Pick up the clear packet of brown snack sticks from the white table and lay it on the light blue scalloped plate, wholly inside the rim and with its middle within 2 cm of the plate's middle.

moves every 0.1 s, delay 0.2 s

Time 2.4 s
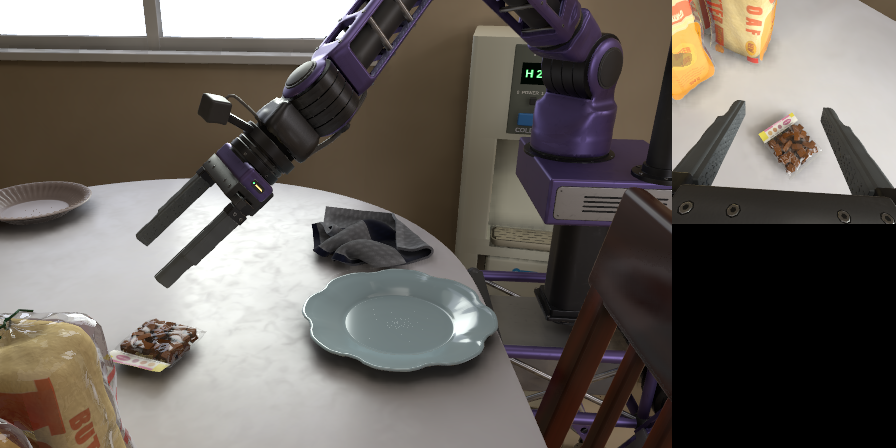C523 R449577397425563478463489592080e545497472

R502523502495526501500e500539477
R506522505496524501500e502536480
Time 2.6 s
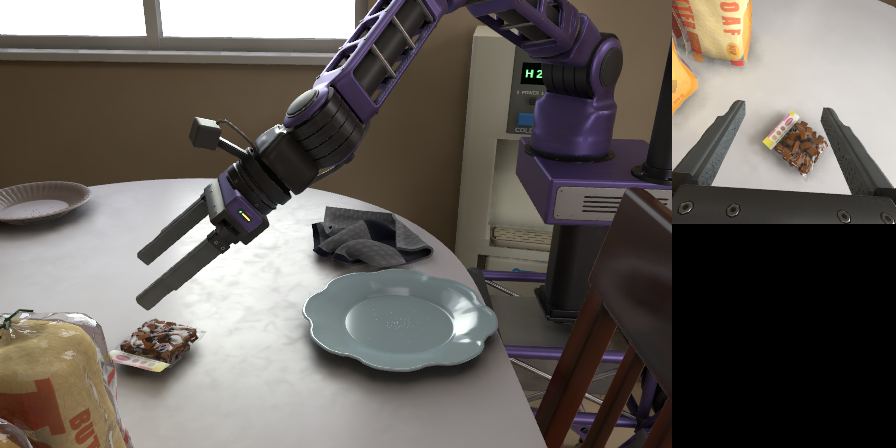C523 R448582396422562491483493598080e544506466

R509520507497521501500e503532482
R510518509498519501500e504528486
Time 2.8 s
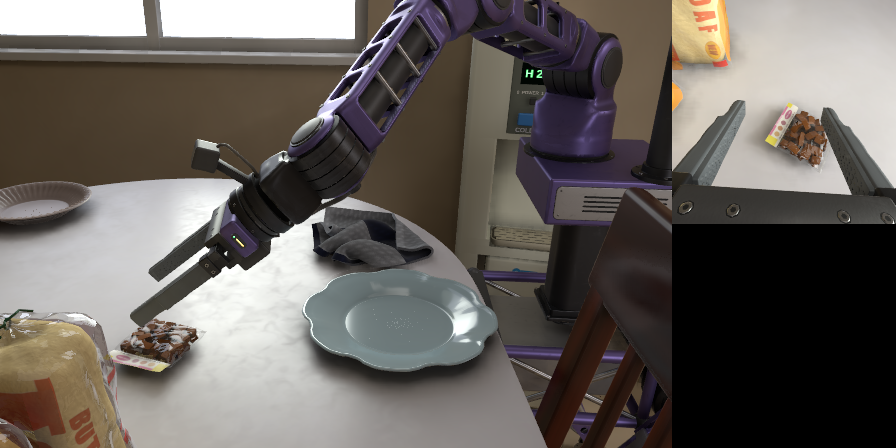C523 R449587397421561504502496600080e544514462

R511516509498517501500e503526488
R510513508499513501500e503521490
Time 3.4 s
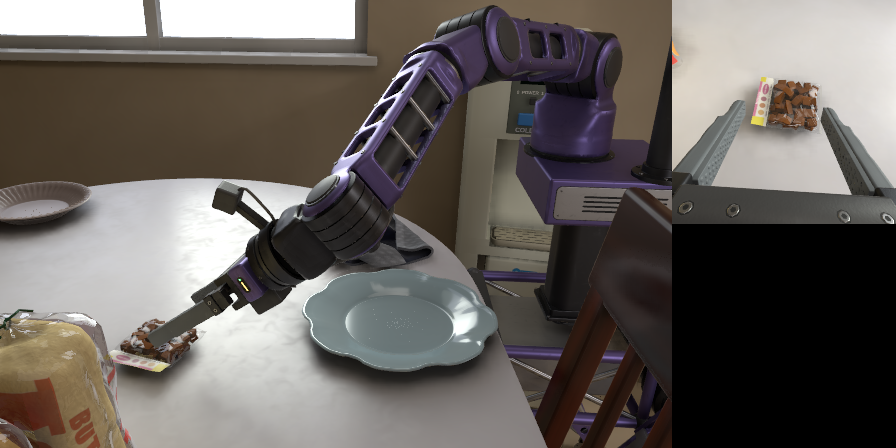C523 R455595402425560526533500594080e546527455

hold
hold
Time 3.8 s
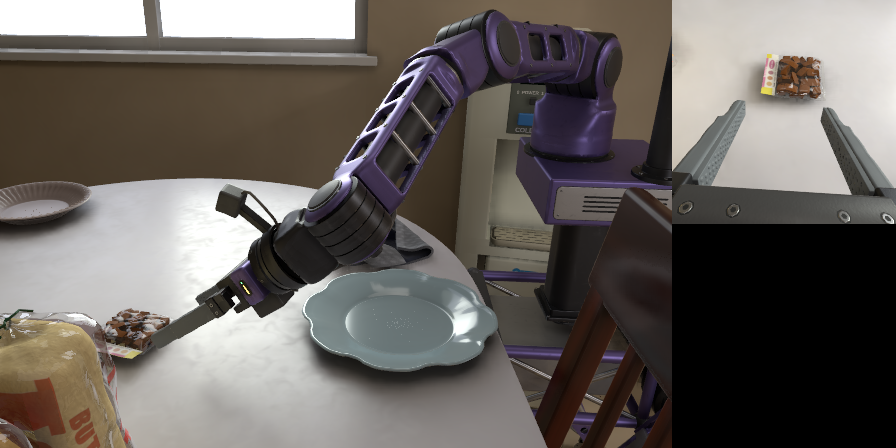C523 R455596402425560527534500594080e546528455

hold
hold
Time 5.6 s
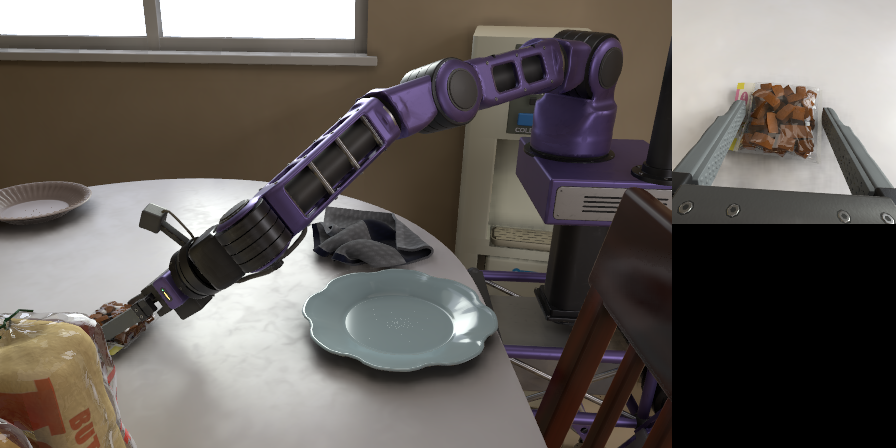C523 R428608420422559523528500596080e536543465

hold
R500500500500500500460
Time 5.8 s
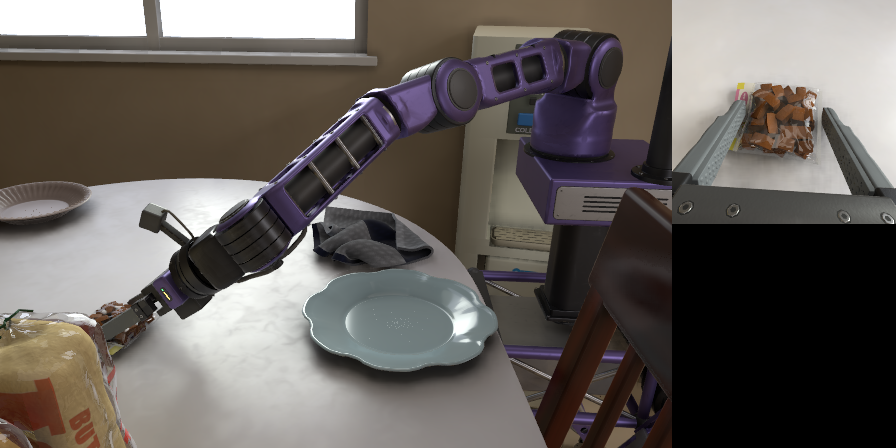C523 R428608420422559523528500596080e536543465

R500500500500500500460
R500500500500500500490
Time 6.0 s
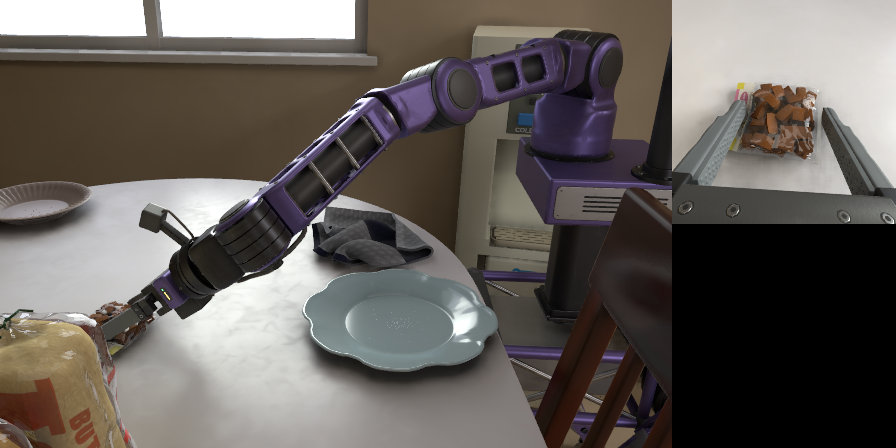C523 R428608420422559523528500596072e536543465

R500501500500500500490
R500501500500500500490
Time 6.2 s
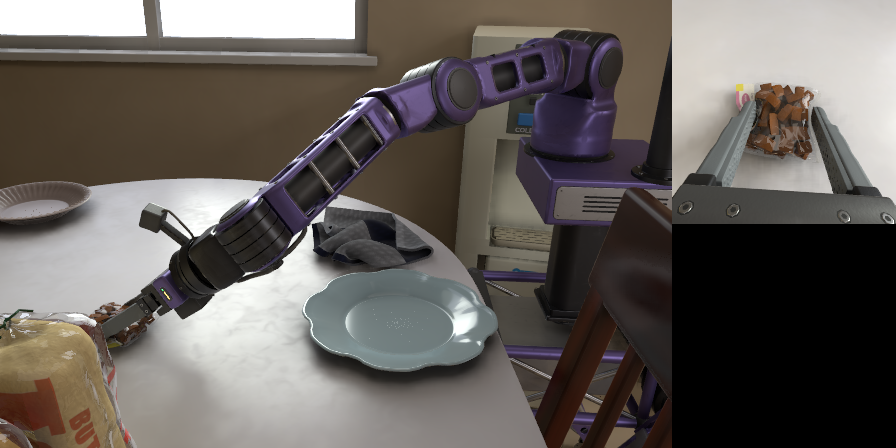C523 R428608420422559523528500596049e536543465

R500500500500500500490
R501500501500500500490
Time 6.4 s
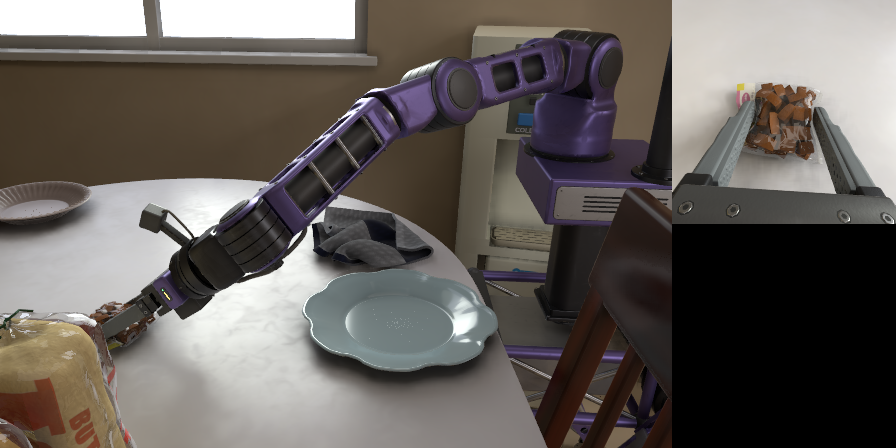C523 R428608420422559523528500596047e536543465

R500501501500500500493
R500500500
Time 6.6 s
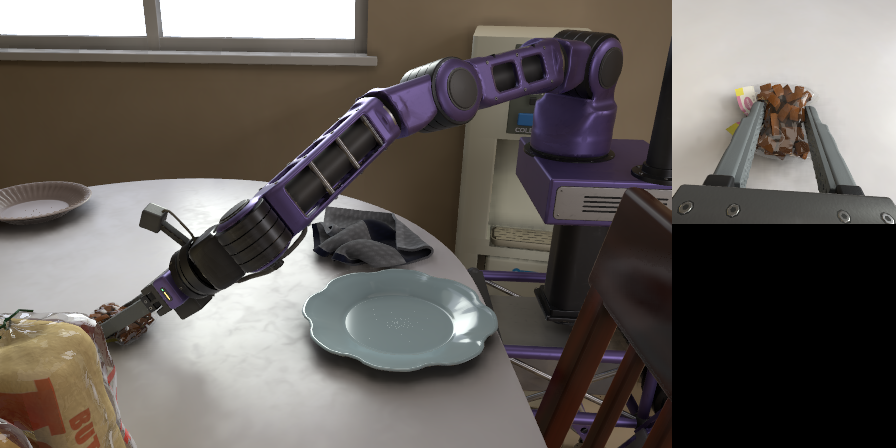C523 R428608420422559523528500596045e536543465

hold
R501497500
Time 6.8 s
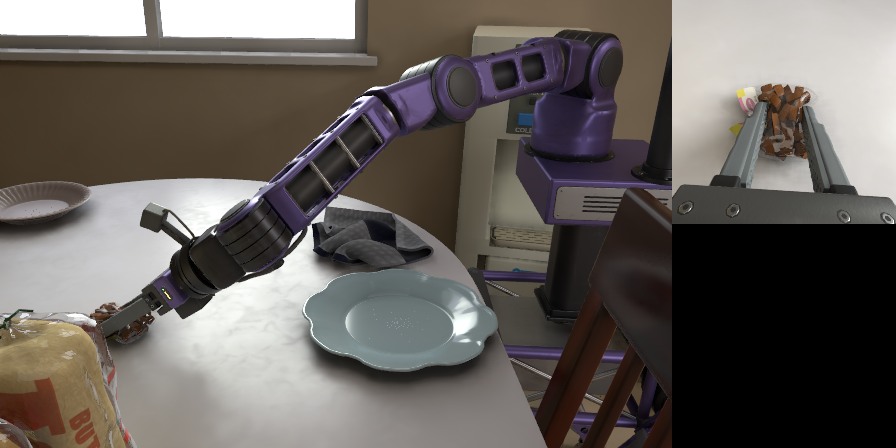C523 R428608420422559522528500596035e536543465

R501490500
R504481500
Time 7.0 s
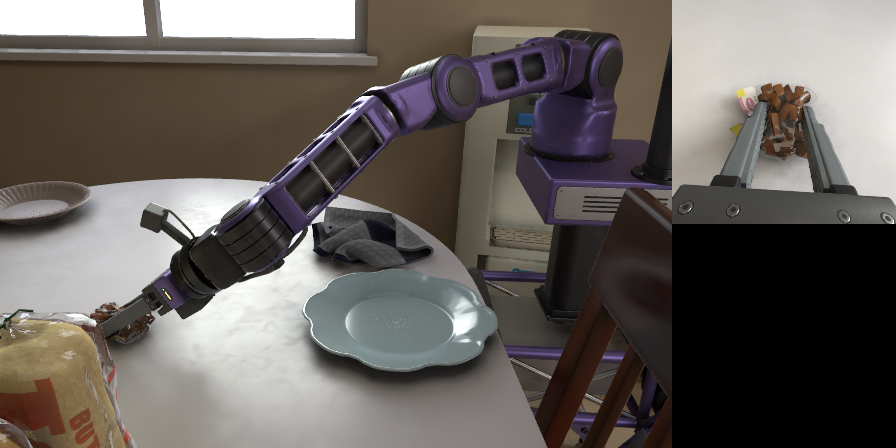C523 R428608420422559522528500596035e536542465

R511474500500499500500
R520471500500496499500
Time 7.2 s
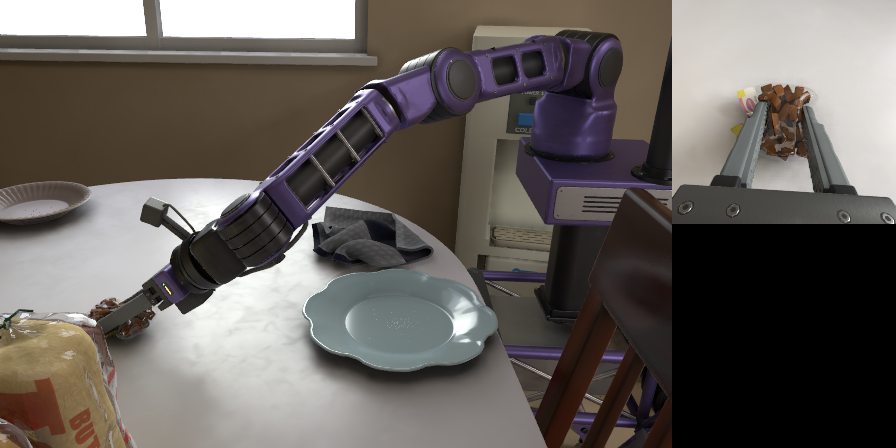C523 R429604420422559523528500596035e535537466

R528473500500493499500
R535477501500490498500
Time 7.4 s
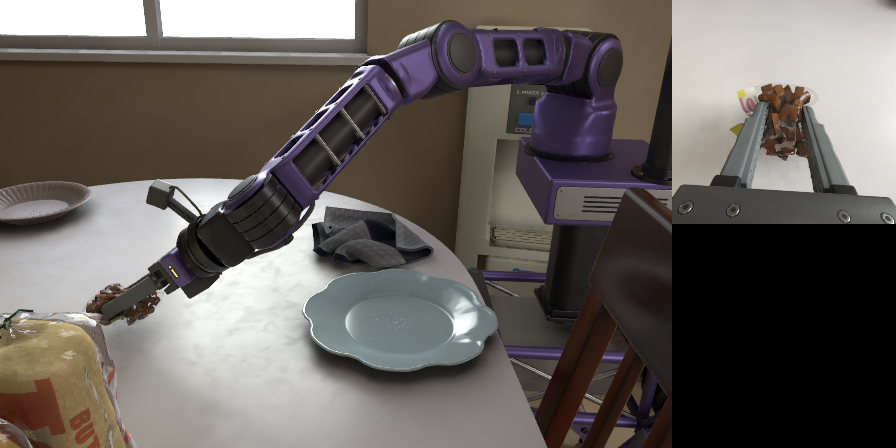C523 R433597420422559520525500597035e535524468

R542482501500488498500e517440513
R547486502500488498500
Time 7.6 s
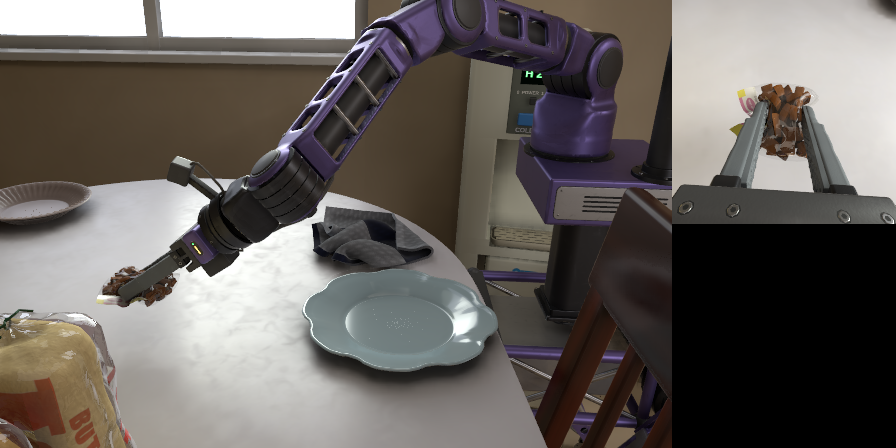C523 R441592420421559514517500598035e537510472

R550491501501488497500
R550494501501488497500
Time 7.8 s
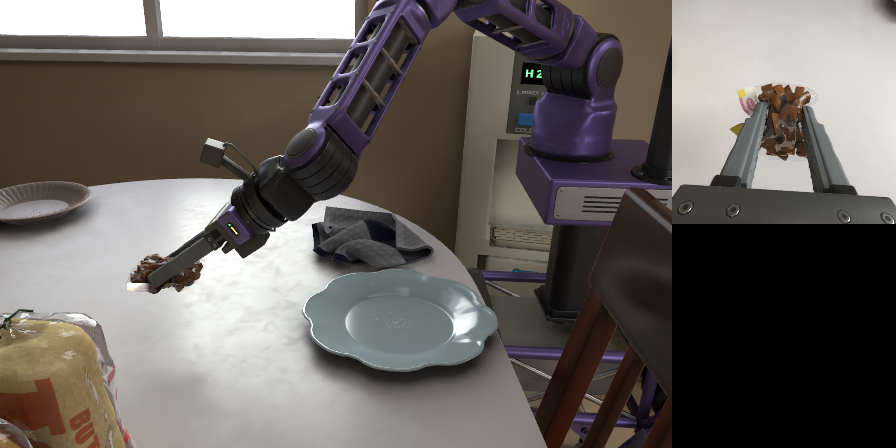C523 R451588421420560506508500600035e542498474

R551497500501487498500
R551499500500487498500
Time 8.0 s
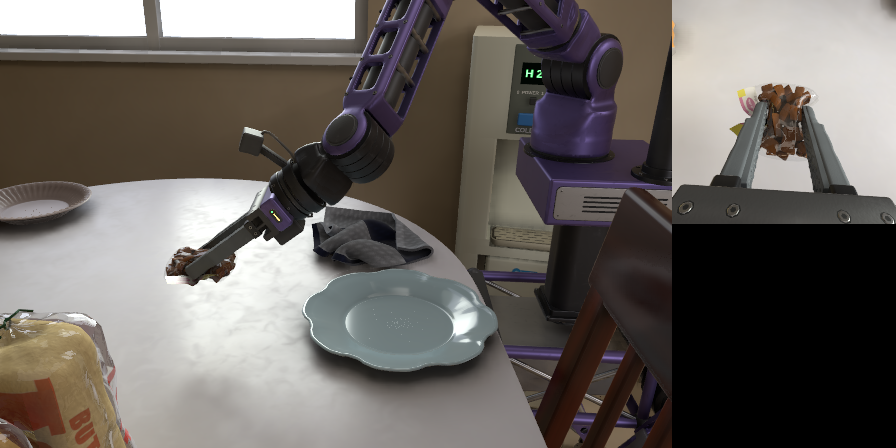C523 R462587421421561499499499600035e547489477

R551501500500488498500
R551503501501488498500
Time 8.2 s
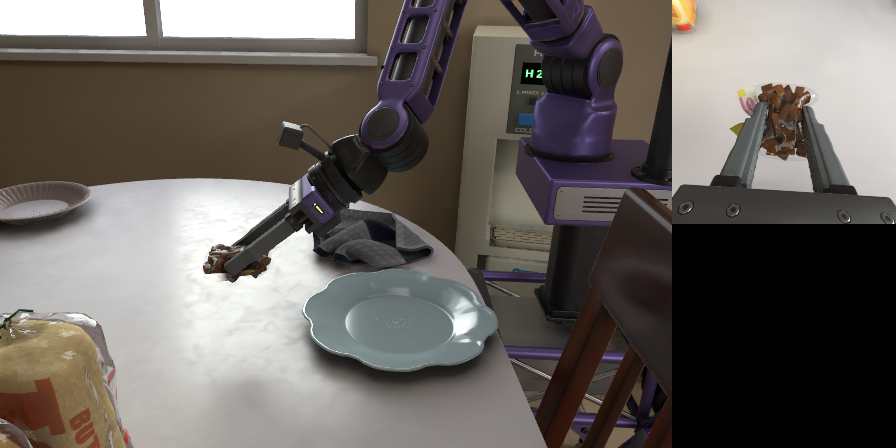C523 R473586422422562491488499599035e551483480

R551504501501488497500
R550505501500488497500
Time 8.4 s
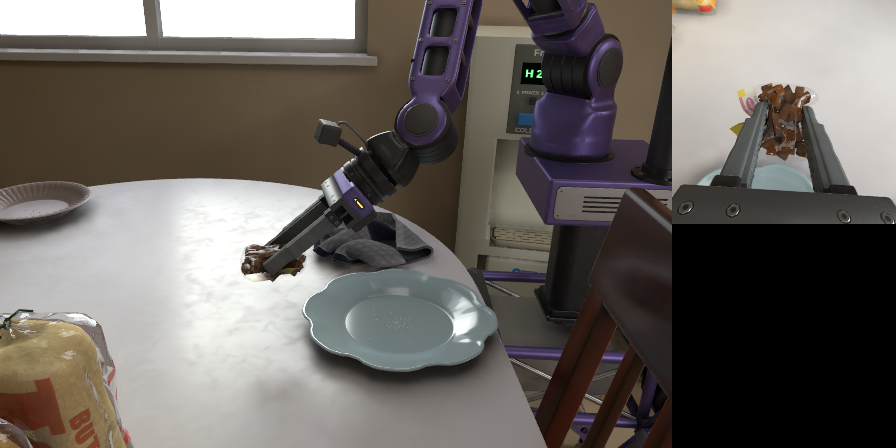C523 R485587422424563484479499598035e555478482

R550507501500487498500
R548509501501488499500
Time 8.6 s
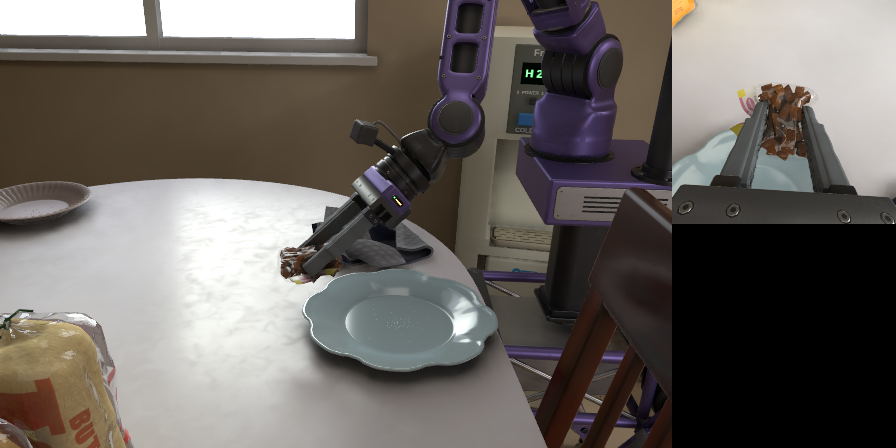C523 R496588422427565477470500595035e558474484

R543510501501489499500
R535510500500491498500
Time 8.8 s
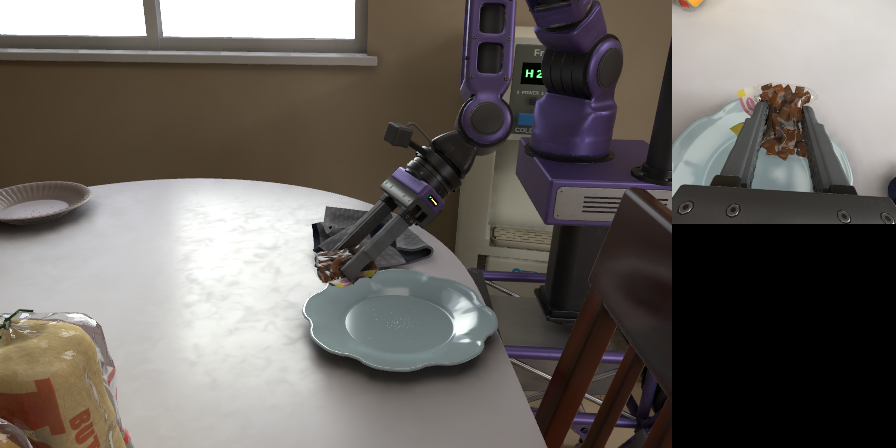C523 R507590423430565471461499592035e559473485

R526508500500494498500
R518506500500495499500
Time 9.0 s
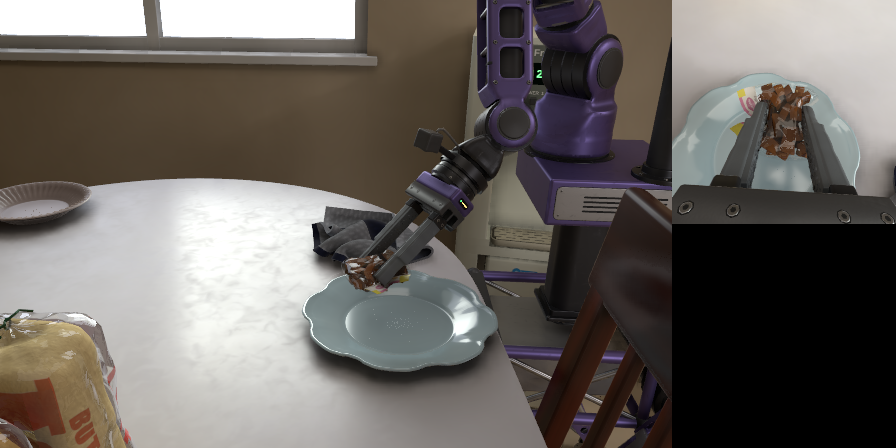C523 R515592423433566466454500589035e560472485

R509504500
hold
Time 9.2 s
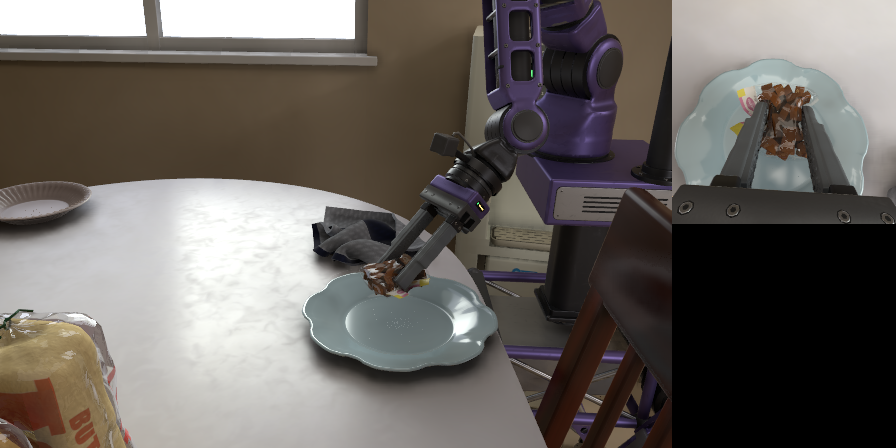C523 R519593423435567463451500587035e560472485

hold
hold
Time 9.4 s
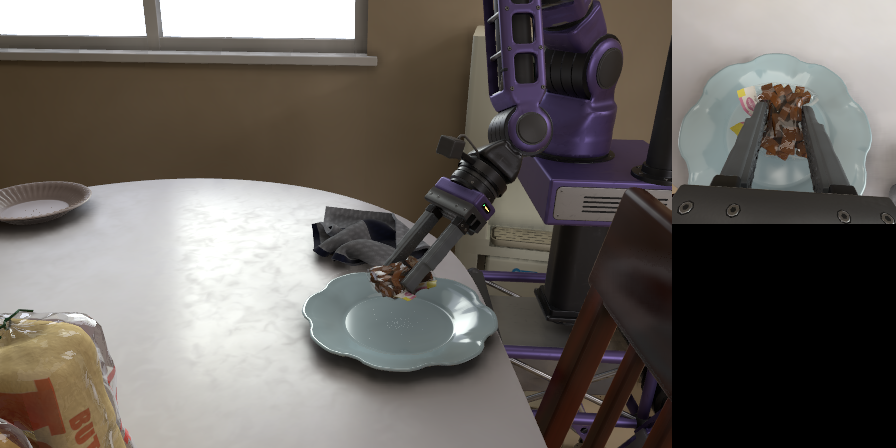C523 R520594423435567463450500587035e559472485

hold
hold
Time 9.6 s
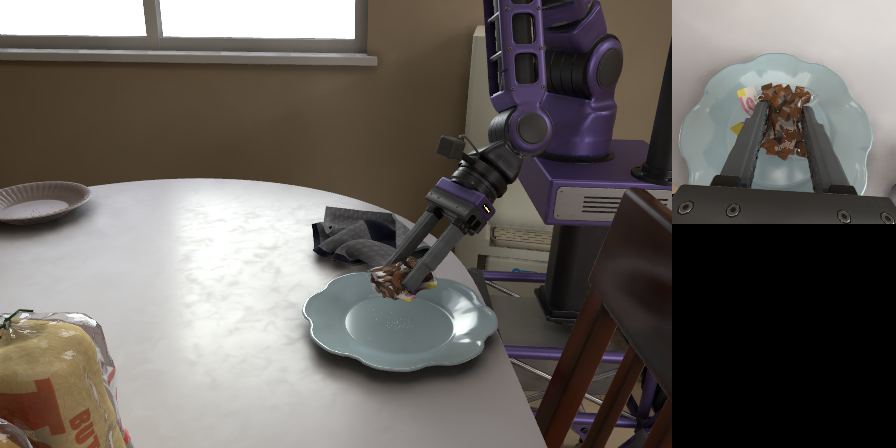C523 R520594423435567463450500587035e559472485

R498510502
R497520504
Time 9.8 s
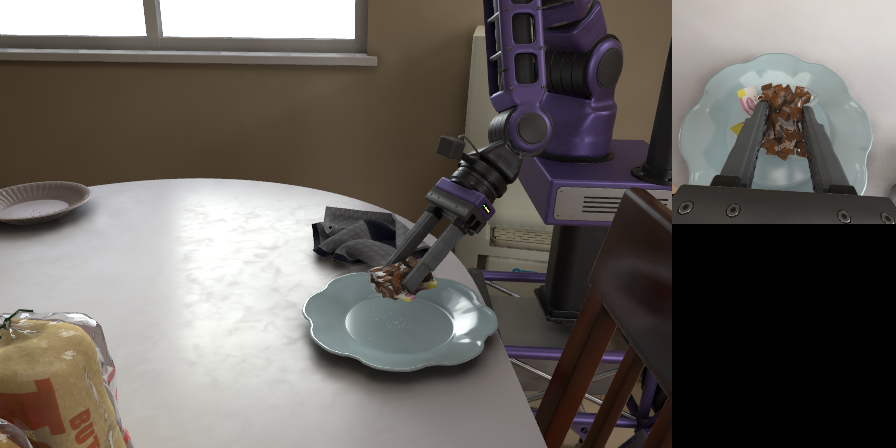C523 R520594423435567463450500587035e559472485

R497524504
R498522503
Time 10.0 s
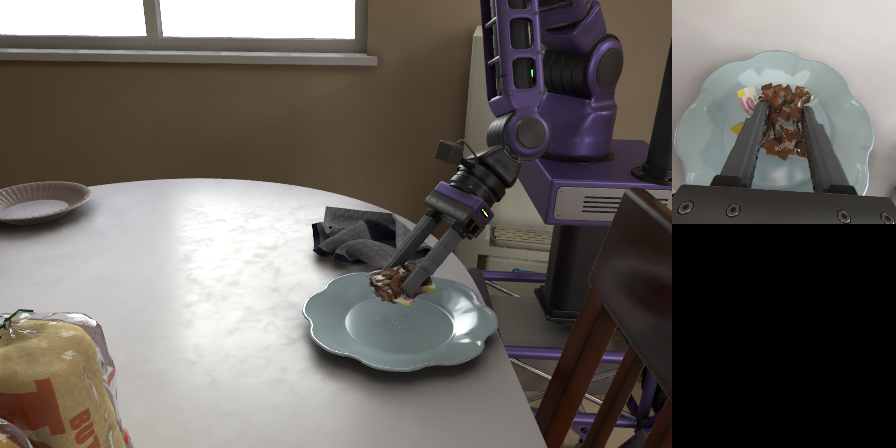C523 R519598424435567463450500587035e556476483

R499518501
R500512500
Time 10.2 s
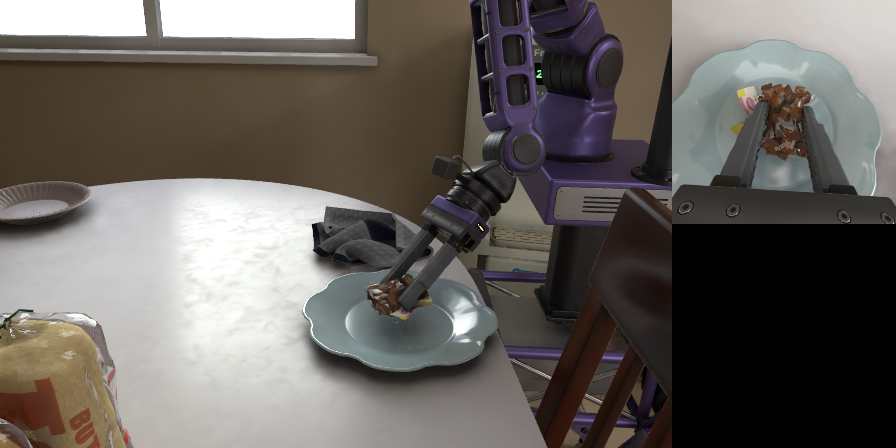C523 R519603424435567463450500587035e553480481

R500506500
hold
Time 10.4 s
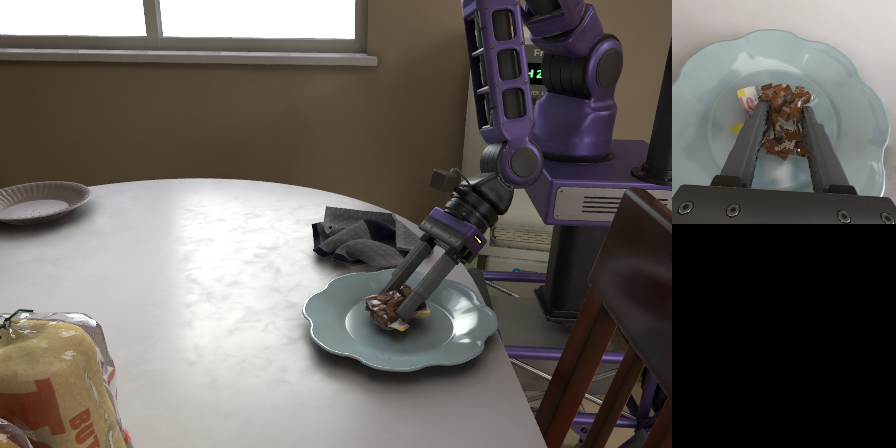C523 R519606424435567463450500587035e551482480

hold
hold
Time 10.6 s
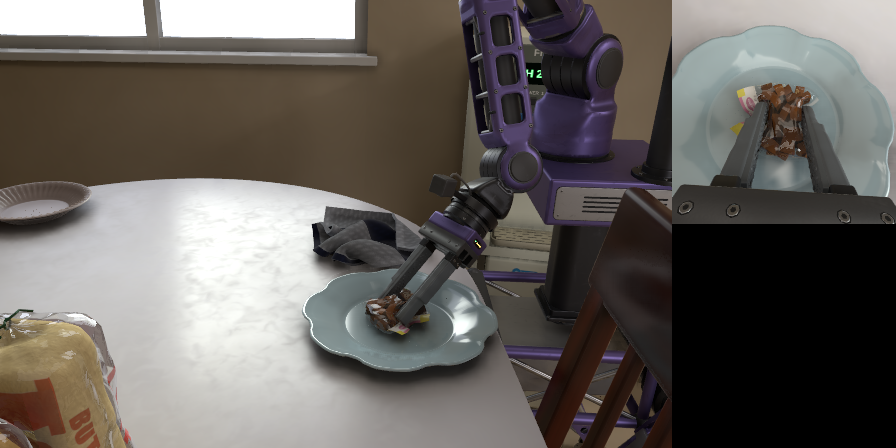C523 R519606425435567463450500587035e550483480

hold
R500500500500500500527
